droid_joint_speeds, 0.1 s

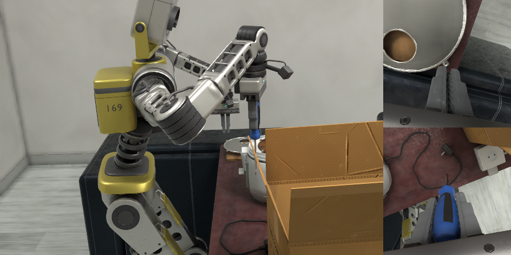R joints 117 80 -84 123 -66 114 -112, 298 -329 363, 0 0 -100, -33 -94 0, 24. L joints 107 93 -132 114 78 -67 -73, 302 433 73, 0 0 -100, -99 11 0, 5. Torso joints 397. Base. Camera 97 -1621 817, 3 94 -33, 100 -6 -7

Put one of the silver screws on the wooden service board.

[0.00, 0.01, 0.00, 0.01, 0.00, 0.00, 0.00, 1.00, -0.19, -0.17, -0.13, -0.13, -0.04, 0.34, 0.07, 0.95, 0.000, 0.000, 0.000, 0.00]
